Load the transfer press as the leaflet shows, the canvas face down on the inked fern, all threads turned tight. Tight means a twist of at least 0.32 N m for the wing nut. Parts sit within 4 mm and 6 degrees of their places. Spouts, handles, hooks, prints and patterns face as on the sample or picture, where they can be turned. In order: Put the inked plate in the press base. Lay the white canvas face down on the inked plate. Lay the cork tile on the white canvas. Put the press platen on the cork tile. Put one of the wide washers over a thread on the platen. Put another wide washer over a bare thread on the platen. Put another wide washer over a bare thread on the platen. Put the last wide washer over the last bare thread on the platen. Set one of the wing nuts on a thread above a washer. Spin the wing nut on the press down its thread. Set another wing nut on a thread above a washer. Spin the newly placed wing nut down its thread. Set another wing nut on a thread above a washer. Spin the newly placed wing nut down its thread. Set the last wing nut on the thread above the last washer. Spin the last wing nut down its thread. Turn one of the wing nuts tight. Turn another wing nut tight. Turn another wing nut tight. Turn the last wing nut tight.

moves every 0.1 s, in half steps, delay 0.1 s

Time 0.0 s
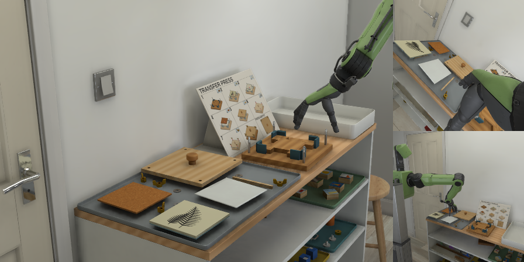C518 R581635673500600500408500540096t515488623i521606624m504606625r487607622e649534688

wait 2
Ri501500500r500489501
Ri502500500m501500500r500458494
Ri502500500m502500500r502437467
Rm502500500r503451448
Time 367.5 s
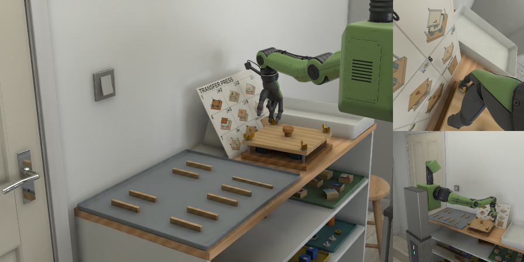C518 R556659784475586455552551569046t515508624i518598625m506540564r490595623e596602726

R510484491489440497500i501508497r505489501
R508470493489444497500i505502499
R507460496491454499500i506495501r503490500
R503454497494466500500i504488503
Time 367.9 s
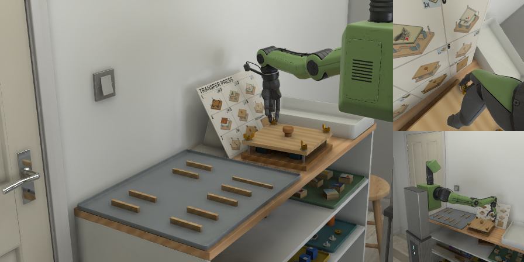C518 R560656782499582442521557580049t515508624i521604623m506540564r494588624e595596728

R503470495496480499500i500492502r501496500
Ri498497501
hold
Ri498501500
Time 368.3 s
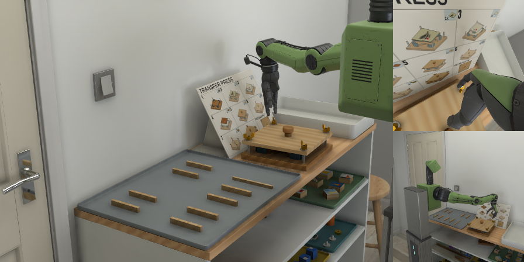C518 R560651781506580440511559580045t515508624i522595625m506540564r496581624e595595728

Rr497497499
Rr494509498
Rr493511498
Rr495511499
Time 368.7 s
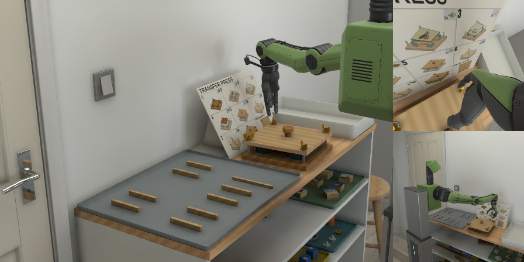C518 R560651781506580440511559580045t515508624i521596625m506540564r491585623e595595728

hold
hold
hold
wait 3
R490488488500494500500
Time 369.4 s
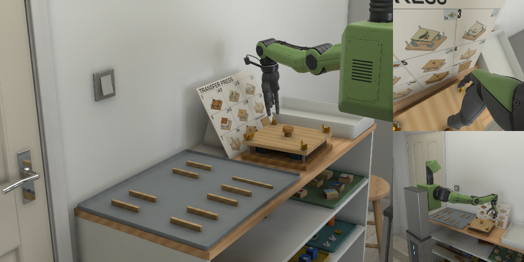C518 R560651781506580440511559580045t515508624i521596625m506540564r488592622e595595728

R478480475498488501500
R466480456496482501500
R458486444496476501500
R458492438496474501500
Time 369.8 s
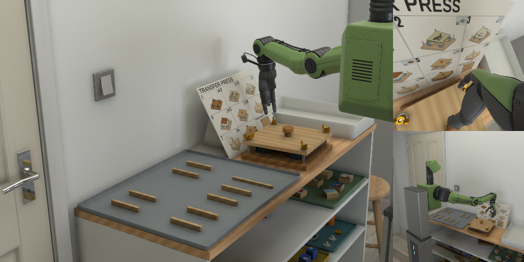C518 R555648775512579440503560580045t515508624i521596625m506540564r488592622e592601724

R460494439497476503500
R468498449497480503500
R476500462499486503500
R485500479499492503500
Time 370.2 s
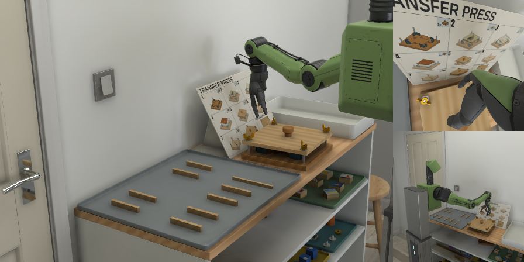C518 R548647763520579441488561578045t515508624i521596625m506540564r488592622e589608718

R494500494
hold
hold
hold
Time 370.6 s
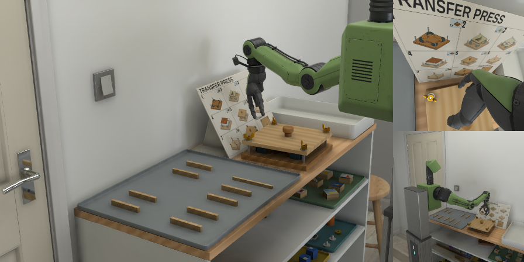C518 R547647762521579442486561578045t515508624i521596625m506540564r488592622e589608718

R500492500e500492500
R500480500e500480500
R500464500e500466500
R499454498e500458500
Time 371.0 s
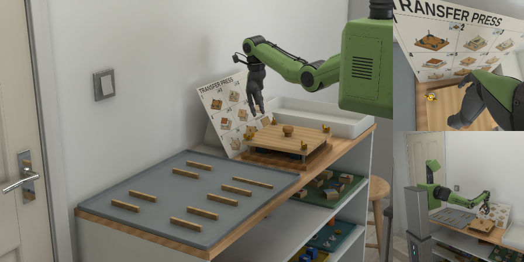C518 R547643762521579442486561578045t515508624i521596625m506540564r488592622e589604718

R499446498e498454501
R500452500e500456500
R500458500e500458500
R500460500e500458500
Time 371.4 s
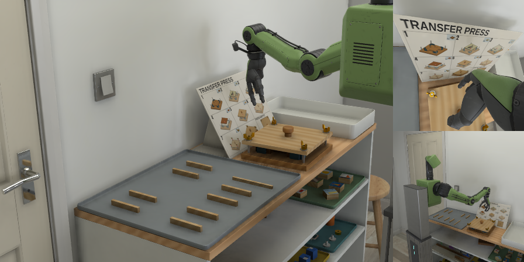C518 R547631762521579442486561578045t515508624i521596625m506540564r488592622e589595718

R500458500e500458500
R500458500e500458500
R500460500e500460500
R500464500e500462500
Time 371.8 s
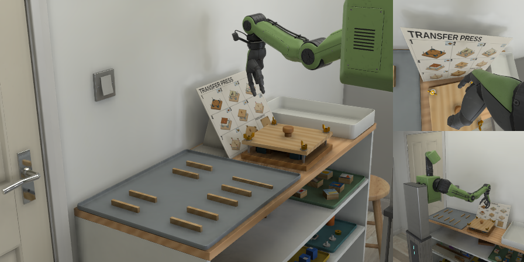C518 R547623762521579442486561578045t515508624i521596625m506540564r488592622e589586718

R500462500e500462500
R500462500e500462500
R500466500e502464499
R499476498e501468497
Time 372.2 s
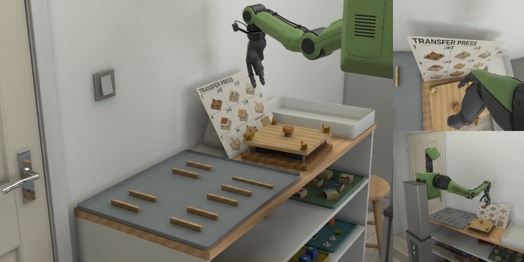C518 R547615762521579442486561578045t515508624i521596625m506540564r488592622e589578718

Re501482497
hold
hold
R501498502
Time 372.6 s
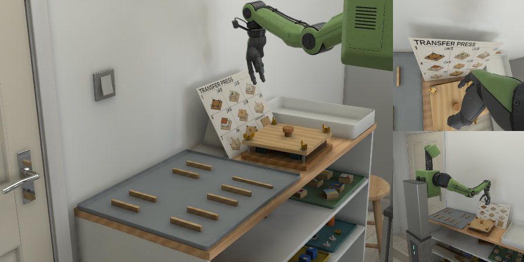C518 R547615761521578442486561578045t515508624i521596625m506540564r488592622e589576718

hold
R499500498500498500500
R496506495501486502500
R493516490499470503500
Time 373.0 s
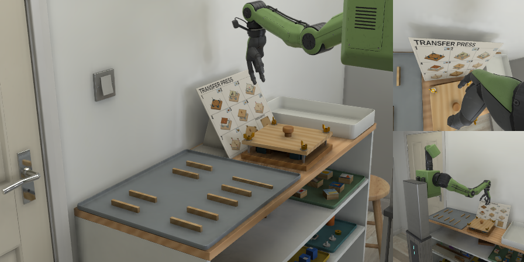C518 R547615761524579443480561577045t515508624i521596625m506540564r488592622e589576717

R489532485497454503500
R488548481497440503500
R487562477497430505500
R487570471497424505500
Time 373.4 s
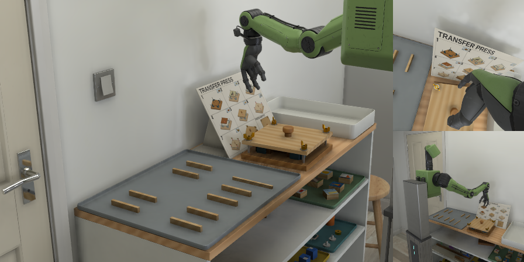C518 R545625758542578455452562562045t515508624i521596625m506540564r488592622e587580714

R486576469497420505500
R489578470497422505500
R490570474497432505500
R492562475497442503500
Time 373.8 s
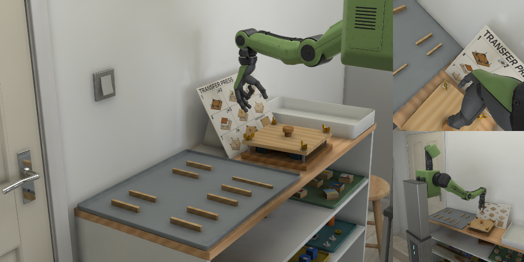C518 R543640753558579481425561526045t515508624i521596625m506540564r488592622e586585708

R496550480499456503500
R500540485499470503500
R498520492501486502500
R499506496
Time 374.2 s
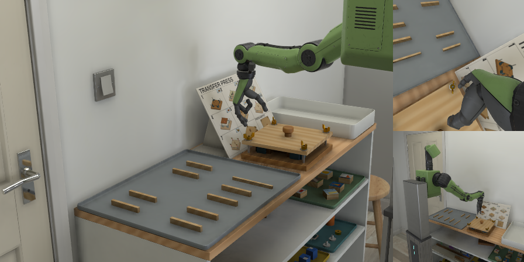C518 R543649750560580494420560507045t515508624i521596625m506540564r488592622e586587705

R499500498500500500500
hold
hold
hold
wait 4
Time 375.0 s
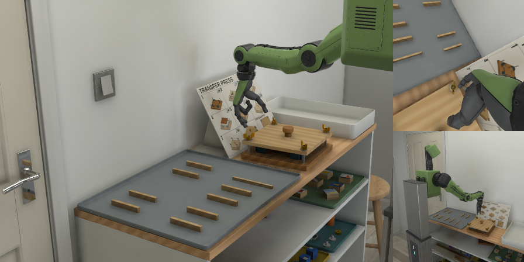C518 R543649750560580494420560507045t515508624i521596625m506540564r488592622e586588705

R505504494500490500500
R510508486500482500500
R517512480500476500500
R519512480501476502500
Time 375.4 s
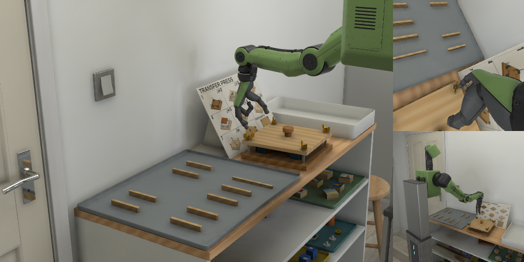C518 R545650748560580501420560498045t515508624i521596625m506540564r488592622e588592702

R516516483500480500500
R509520489500488500500
R505526494500498500500
R501534496500510500500
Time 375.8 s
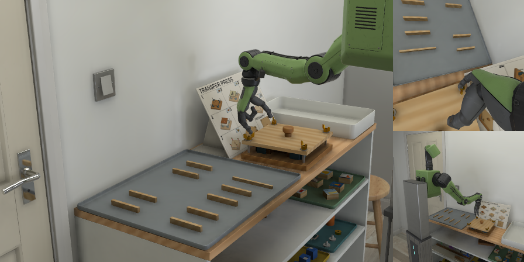C518 R547656745559581506420559491045t515508624i521596625m506540564r488592622e590596699

R498528494499526498500
R495518491499540498500
R490508486500560500500
R488502481500578500500
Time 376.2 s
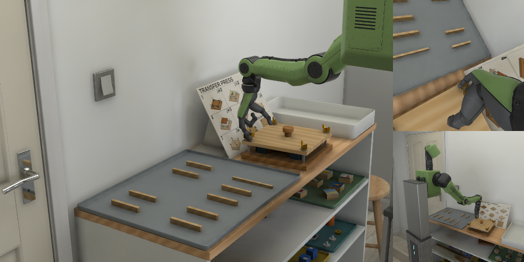C518 R546659742558580484422560519045t515508624i521595626m506540564r488592622e590596700

R483500480500586500500
R481500485498588501500i500502500
R478498490497588499500i500503499
R475498493497588499500i500503499
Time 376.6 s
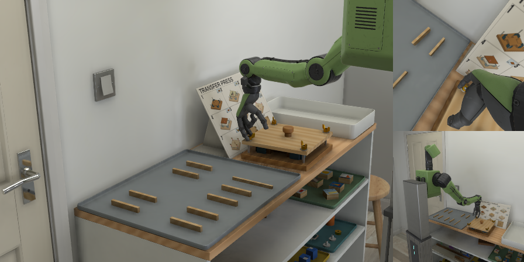C518 R542659738541580455444560557045t515508624i521595626m506540564r488592622e590597699

R474500498500588500500i500503499
R475500501500588500500i500504499
R476500505499588498500r500500499
R478500509497588499500r500501499
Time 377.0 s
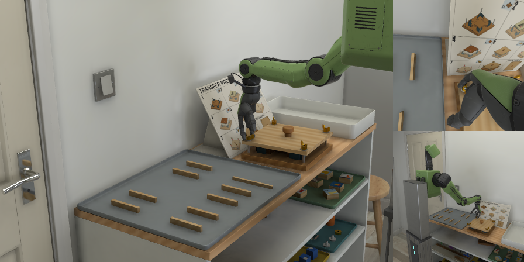C518 R535659737506579439489561578046t515508624i521597625m506540564r487592622e590597698

R479500513497588499500i499501500
R481500514497588499500i499499501
R484500517499586498500i499498501r500500501
R487500519499586498500i499496501r501500501
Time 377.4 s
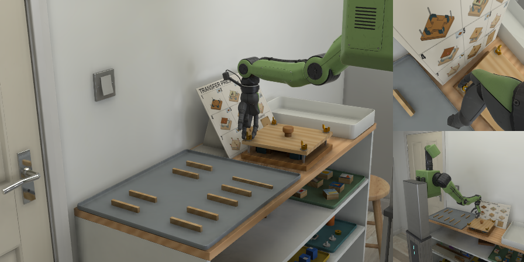C518 R529659741466578448543562565045t515508624i521596626m506540564r487593622e589596699

R489500520499588498500i498496500r501500501
R492500521499590498500r502499501
R497502524499588498500i499502498
R499502523499588498500i500506498r502498499
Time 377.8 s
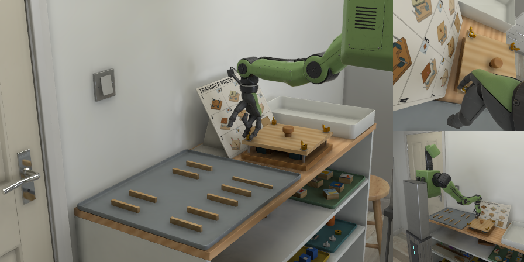C518 R527659746444579474572562531043t515508624i520591626m506540564r488593623e589595699

R503502524499588498500i501510497r502497498
R507502523499584498500i502514497r501498498
R507502517499562498500i502511498r500497498
R507500508500538500500i500505500r499497500
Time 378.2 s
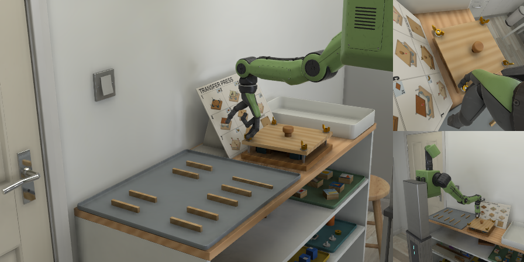C518 R528659752439579507578561487047t515508624i523600624m506540564r488593620e588594700

R506500505500526500500i498498502r499496501
R505500503500522500500i497493503r500496503
R503500503500522500500i496490502r501496503
R501500504500522500500i496489501r502497503
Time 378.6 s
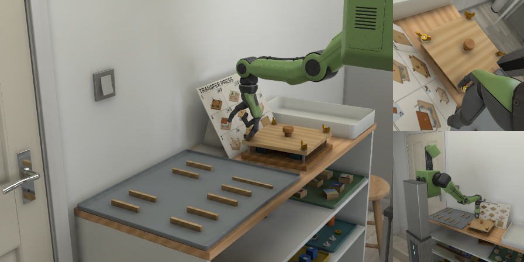C518 R529659754442579518575561473044t515508624i520594627m506540564r487591622e588594700

R501500504500522500500i498498499r502499502
R500500506500522500500i500506498r503499500
R499502504500514500500i502508497r503500498
Ri504510497r502503497
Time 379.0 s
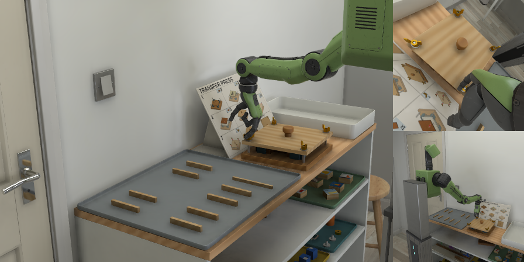C518 R530659754445580526571560463042t515508624i519589626m506540564r488595623e588593700

R501504502i506514497r501503497
Ri506516497r499499498
R504504501500502500500i503512498r498494499
R507502502500508500500i497507499r498490501
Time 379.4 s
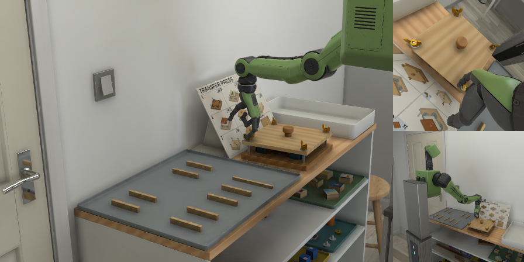C518 R530659755446580526570560462048t515508624i526602624m506540564r487594619e587593701

R507500502500514500500i491499501r499489503
Ri490493502r501492504
R497500499500504500500i491491502r503493503
Ri494488502r505497502
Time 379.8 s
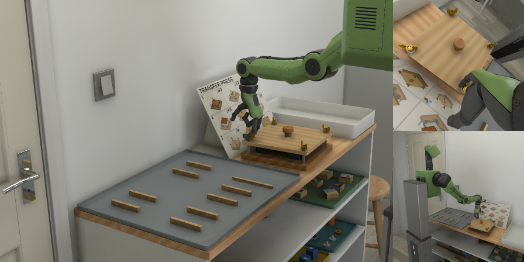C518 R531659755448580529568560458045t515508624i517595626m506540564r486589623e588593701

Ri498491501r506501500
R494500500501498502500i503495500r506504498
R494500500501484502500i508505499r504507496
R493500498501466502500i508509498r501507496
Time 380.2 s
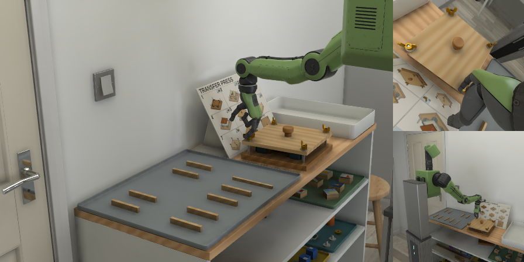C518 R529659754445580526570560463043t515508624i521591626m506540564r491593621e587593700

R492494494501448502500i503507499r497507496
R492488488501436502500i499503500r494506497
R496478487501436502500r492503500
R496470487501444502500r498496503
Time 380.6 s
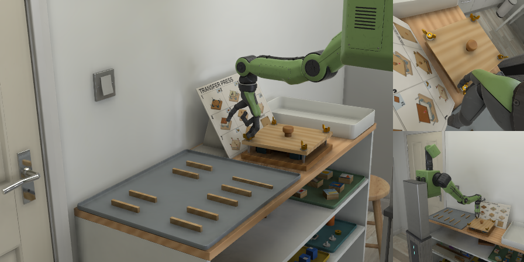C518 R528656751439579504579561492045t515508624i522596626m506540564r485599618e588595699

R495466489501456502500r502495503
R495468491501468502500r504495502
R496478495500482500500
hold
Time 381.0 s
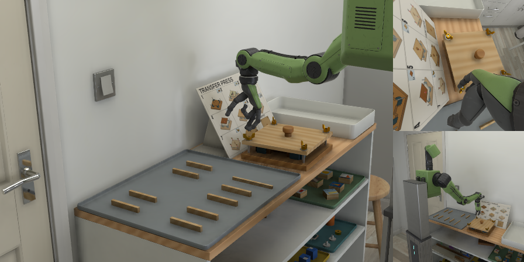C518 R527650749439579489578562512045t515508624i522596626m506540564r487593621e589595699

hold
hold
R498498501501488502500
R496496501503472501500
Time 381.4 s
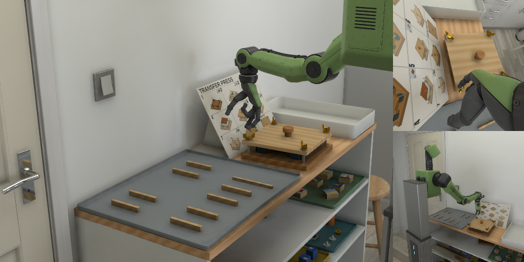C518 R527650749440578485577562517045t515508624i522596626m506540564r488593621e589595699

R497494503503456501500
R499496503503444501500
R503496503504434499500
R508496504504428499500
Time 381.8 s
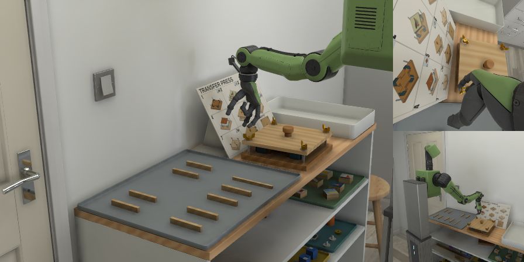C518 R527649749451579463562561549045t515508624i522596626m506540564r488593621e588593701

R512498505504422499500
R516498504504420499500
R518498503503420497500
R517498501501422497500
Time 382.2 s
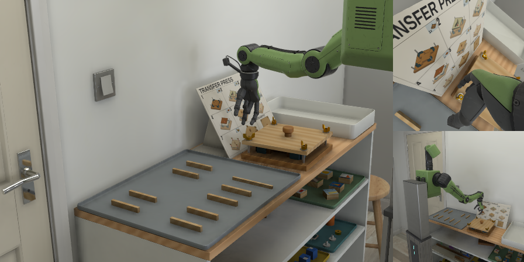C518 R531649749475580446531559574045t515508624i522596626m506540564r488593621e589591704

R517498501501422497500
R517498501502422499500
R517498501502420499500
R516498499501420497500
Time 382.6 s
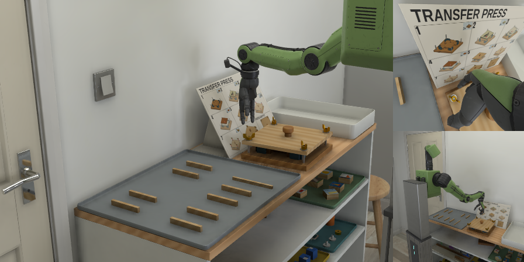C518 R536648749510581443486558580045t515508624i522596626m506540564r488593621e588590706

R515498500499422498500
R512500498499422498500
R510500499500420500500
R508500500500420500500
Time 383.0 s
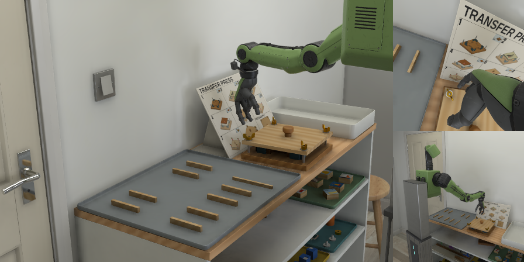C518 R540648749540581457445559560045t515508624i522596626m506540564r488593621e587588706

R508500500499422498500
R508502500499424498500
R506504500497432499500
R504504501497442499500
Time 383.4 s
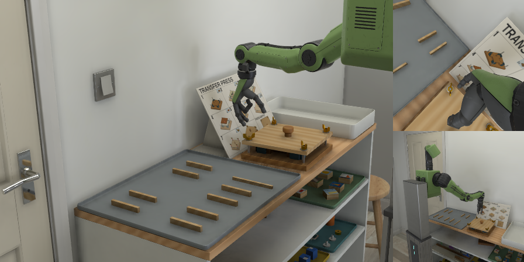C518 R542649751557580484423560523045t515508624i522596626m506540564r488593621e586587706

R504502499497456499500
R503504495498470501500
R501502496500484500500
hold
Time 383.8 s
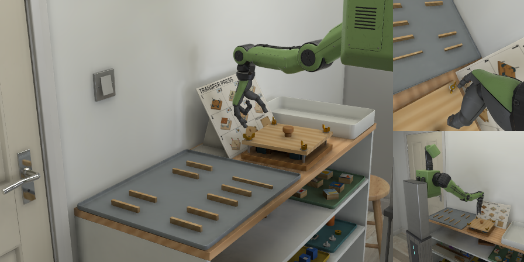C518 R543649751560580498420560503045t515508624i522596626m506540564r488593621e586587705

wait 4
R500500500
hold
hold
R504504492
R508506485
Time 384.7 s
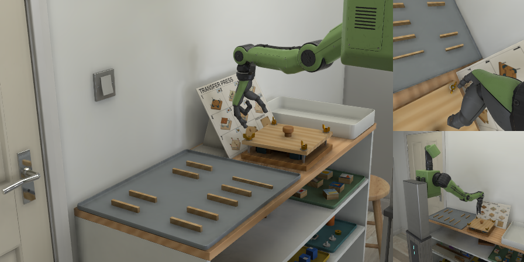C518 R543649750560580498420560503045t515508624i522596626m506540564r488593621e586588705

R514510477498498501500
R515508474
R516510476
R511510482
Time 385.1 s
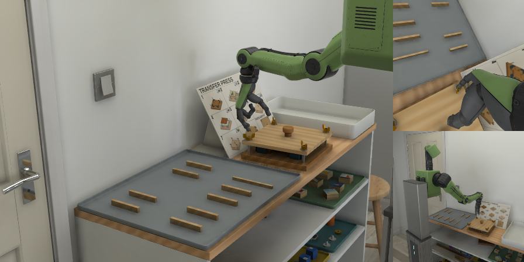C518 R546651745559580498420559502045t515508624i522596626m506540564r488593621e589595700

R507518489
R503526495500504500500
R499532496500516500500
R494530495500528500500
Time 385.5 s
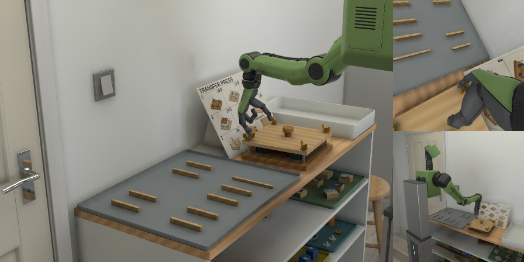C518 R547657743559580495420560506045t515508624i522596626m506540564r488593621e590597699

R493520492499540498500
R490508488500550500500
R488502487500564500500
R485500486500574500500
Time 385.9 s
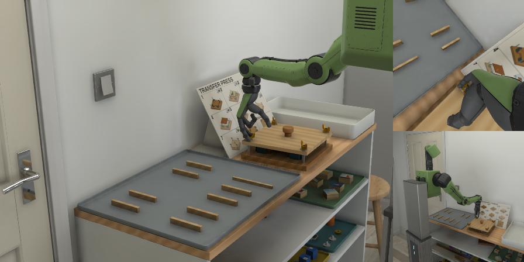C518 R545659741554580473427560533045t515508624i522596626m506540564r488593621e590596699

R481498487499580498500
R478500490499580498500i499500499
R478500496500582500500i497503498
R479500500500576500500i494508497r502496501
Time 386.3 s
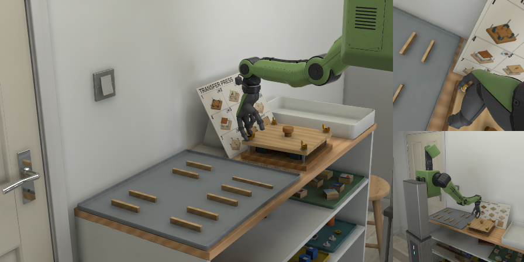C518 R540659737531579448458561567042t515508624i523590626m506540564r486595621e590597699

R486500502500550500500i492514496r503493501
Ri491518495r504491501
R501502504i491518495r505488501
Rr506486500
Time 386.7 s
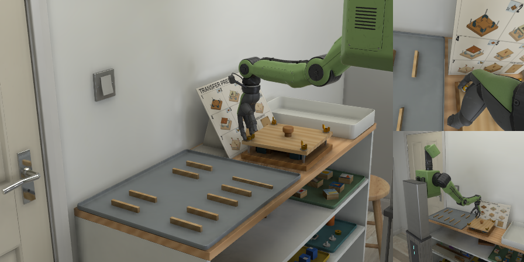C518 R537659737519580442472561575045t515508624i519596625m506540564r487594622e590597698

Ri495514496r506485500
R502502506499504498500i497513496r506484499
R499502504499512498500i499512497r506484499
R495502504499520498500i499511497r506484499
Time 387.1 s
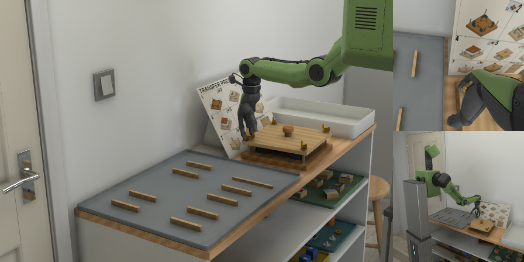C518 R537659737517580442474561575046t515508624i521597625m506540564r489593622e591597698

R493502504497524499500i499509497r504484499
R492502502497524499500i498509497r503484499
R492502500497524499500i495510496r502484499
R492502500500522500500i493510496r501484499
